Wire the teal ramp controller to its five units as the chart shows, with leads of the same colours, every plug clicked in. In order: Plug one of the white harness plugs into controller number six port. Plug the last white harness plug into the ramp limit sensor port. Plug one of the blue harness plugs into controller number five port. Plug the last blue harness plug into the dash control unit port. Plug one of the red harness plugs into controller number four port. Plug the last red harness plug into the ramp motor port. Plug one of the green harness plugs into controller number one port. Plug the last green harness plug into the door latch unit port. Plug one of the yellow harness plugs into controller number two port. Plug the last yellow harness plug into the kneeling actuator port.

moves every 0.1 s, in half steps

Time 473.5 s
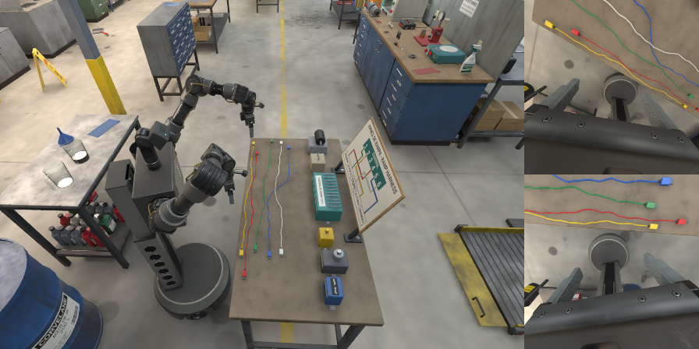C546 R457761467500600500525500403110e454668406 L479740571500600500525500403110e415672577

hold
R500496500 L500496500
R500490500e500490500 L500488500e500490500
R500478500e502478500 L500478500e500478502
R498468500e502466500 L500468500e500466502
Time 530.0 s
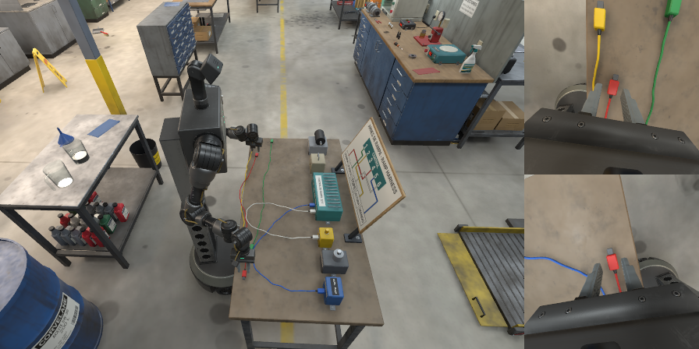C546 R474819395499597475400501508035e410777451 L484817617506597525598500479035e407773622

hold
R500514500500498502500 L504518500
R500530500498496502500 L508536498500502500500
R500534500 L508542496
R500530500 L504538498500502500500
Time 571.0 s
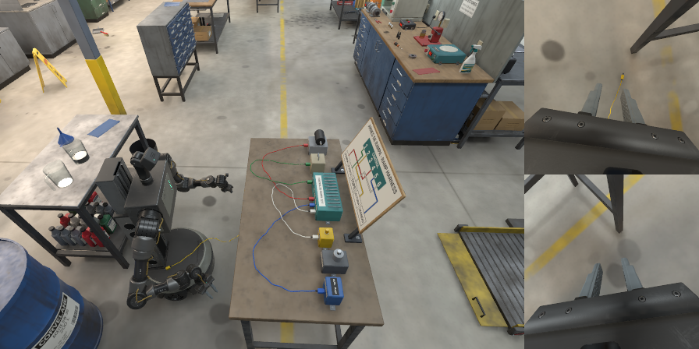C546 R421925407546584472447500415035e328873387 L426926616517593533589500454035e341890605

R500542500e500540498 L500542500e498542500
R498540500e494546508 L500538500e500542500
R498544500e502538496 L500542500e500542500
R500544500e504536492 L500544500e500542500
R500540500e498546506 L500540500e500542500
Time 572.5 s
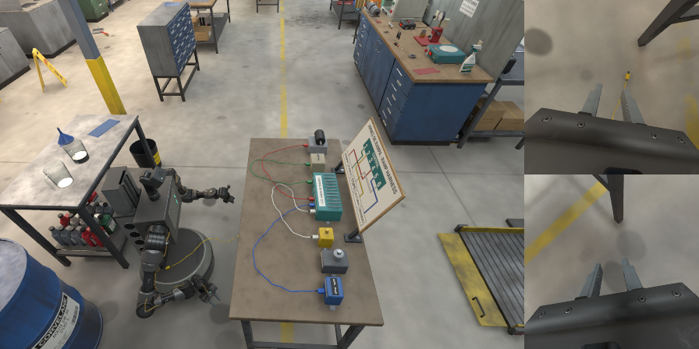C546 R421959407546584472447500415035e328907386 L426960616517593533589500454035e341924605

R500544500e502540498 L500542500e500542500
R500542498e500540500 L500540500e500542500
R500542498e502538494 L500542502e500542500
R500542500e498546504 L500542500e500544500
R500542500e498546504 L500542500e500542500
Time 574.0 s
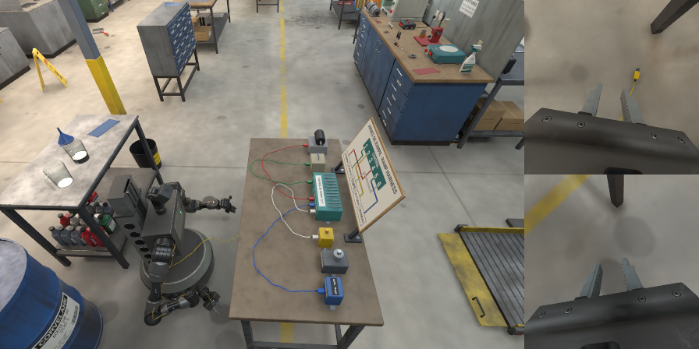C546 R421993407546584472447500415035e328941386 L426994616517593533589500454035e341958605

R500538500e494548510 L500538500e500542500
R500532500e486562532 L500534500e502542498
R500526500e482562542 L500526500e502538498
R500518500e492538522 L500518500e502524500
R500510500e500514502 L500510500e500512500
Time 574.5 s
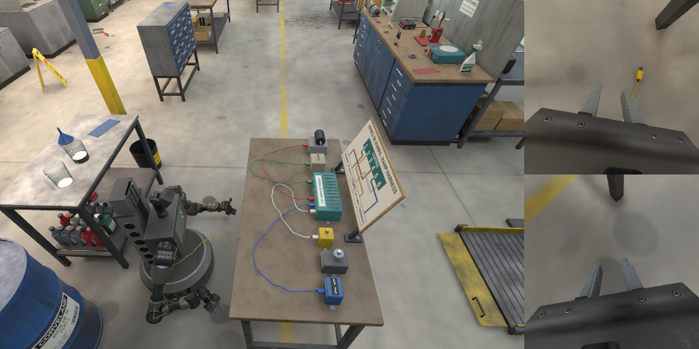C546 R421999407546584472447500415035e326955393 L426999616517593533589500454035e342968605

Re502500494
Re500498496 L500502500
hold
hold
L506508500
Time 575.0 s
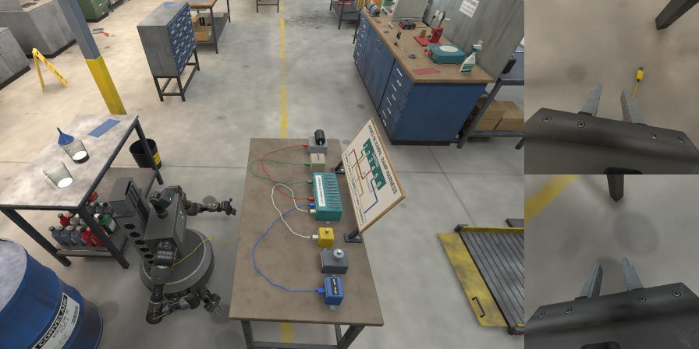C546 R421999407546584472447500415035e326955392 L426999617517593533589500454035e342968605

L518518500498500502500
L534534502496502502500
L550550502494502502500
L564566502494500504500
L574572502492500504500
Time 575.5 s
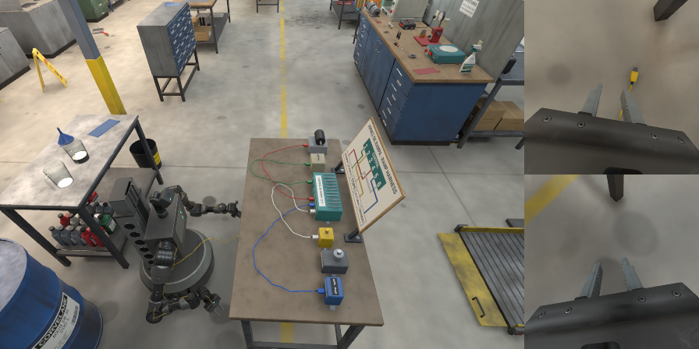C546 R421999407546584472447500415035e325956393 L439999617514595529589501454035e351968602

L576572500492500502500
L572570500492502502500
L560560502494502502500
L548546502494500502500
L534530500
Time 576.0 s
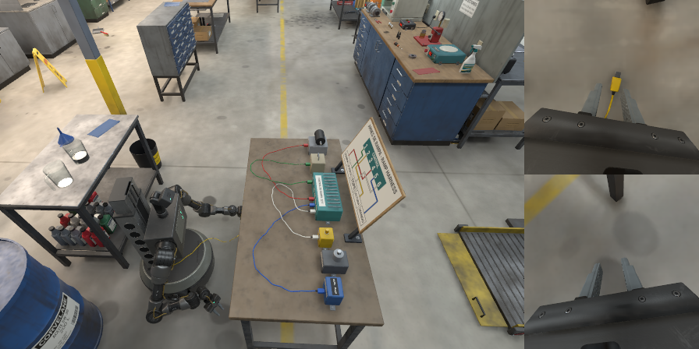C546 R421999407546584472447500415035e325956393 L455999617511597523589501454035e371962598

L520518500
L508508502
hold
hold
hold
L500520500
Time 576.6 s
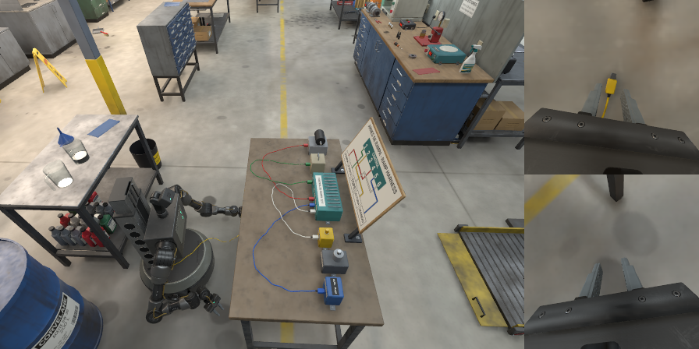C546 R421999407546584472447500415035e325956393 L457999618512597523588500453035e375961597

L502538500500500498500
L502544498
L500538500
L500530498
L500518498
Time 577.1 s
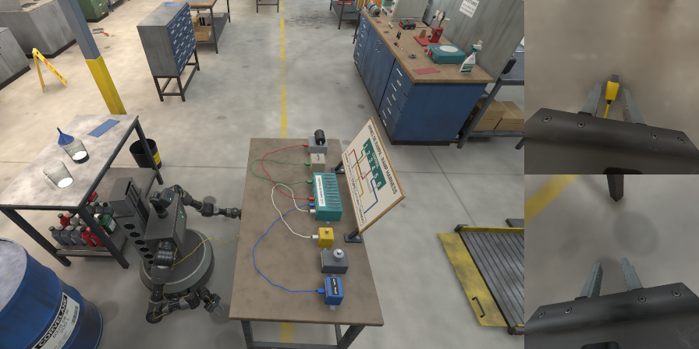C546 R421999407546584472447500415035e325956393 L457999618512597523589500453035e378959596

L500508500
hold
L500500500
hold
L500500500500498500465
hold
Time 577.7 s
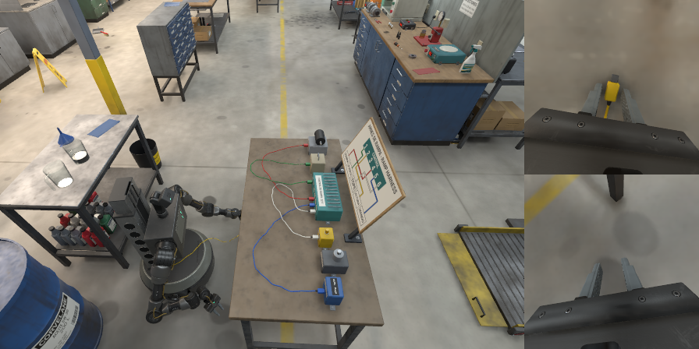C546 R421999407546584472447500415035e325956393 L457999617512597523589500454035e379959596

hold
hold
hold
hold
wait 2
L498492498
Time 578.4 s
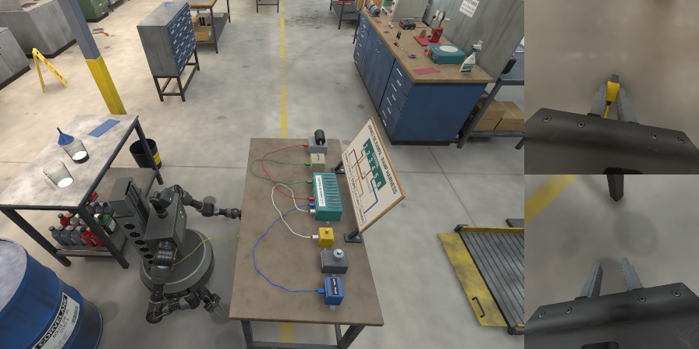C546 R421999407546584472447500415035e325956393 L457999617512597523589500454019e379959596

L496484496
L492470492
L492454488502502500500
L496434482506510494500
L502420472512518490500
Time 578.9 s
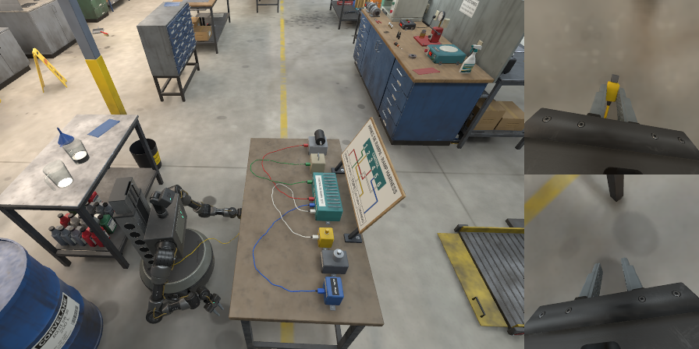C546 R421999407546584472447500415035e325956393 L456999614517595525586498450019e371963596

L512412462514522486500
L520406452514524484500
L526404448514526484500
L530406444514526484500
L534406440516526484500
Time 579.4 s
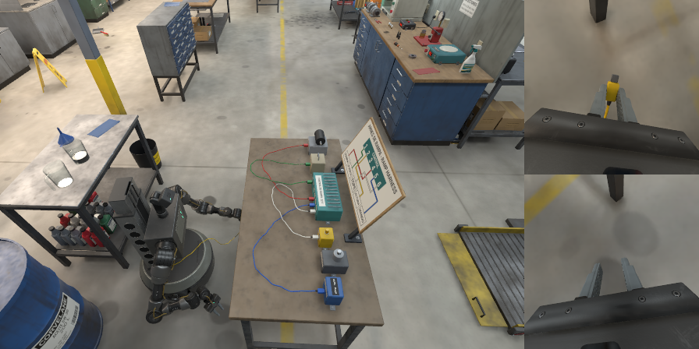C546 R421999407546584472447500415035e325956393 L462999600537587532572494431019e366963603

L536410440514526484500
L538408438512526482500
L538408436512526482500
L538410436512526482500
L538410436510526482500
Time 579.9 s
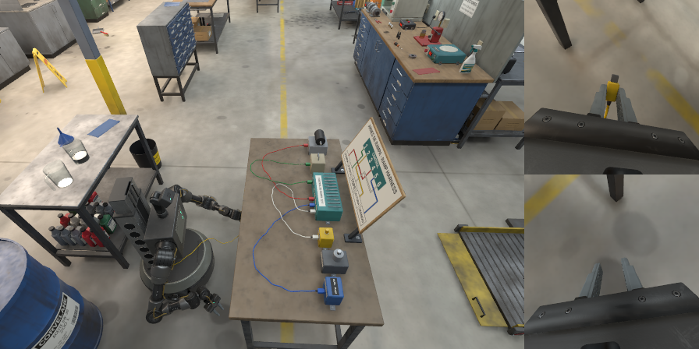C546 R421999407546584472447500415035e325956393 L471980583558576530553493415019e376955611

L534412434510524482500
L530412432510524482500
L526412430510524480500
L522408426508526480500
L514410428508524480500
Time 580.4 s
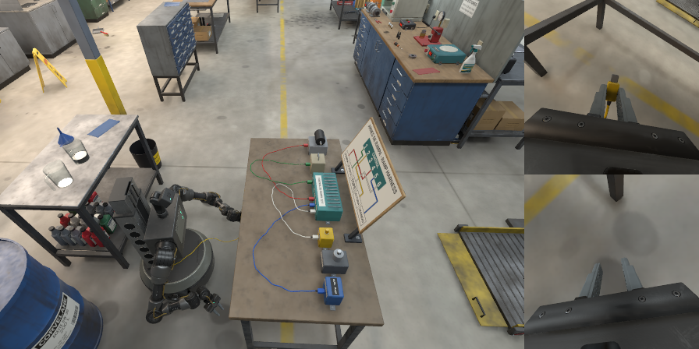C546 R421999407546584472447500415035e325956393 L478956564576561521531494405019e390944613

L508412426506524480500e544464492
L506412426506524480500e544462490
L500412422506524480500e546460486
Re504494486 L494414422506522480500e548452488
Re506488480 L488412422504522480500e548446486
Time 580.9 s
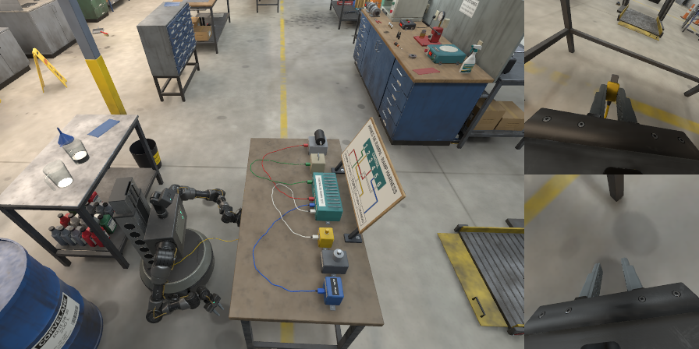C546 R421999407546584472447500415035e325956394 L478932544589544507509496401019e403932611

L482416420502522480500e546444482
L478416420502522478500e548438480
L472418422502520478500e546436476
L468420422502520480500e542438470
L466418424500520480500e542432468
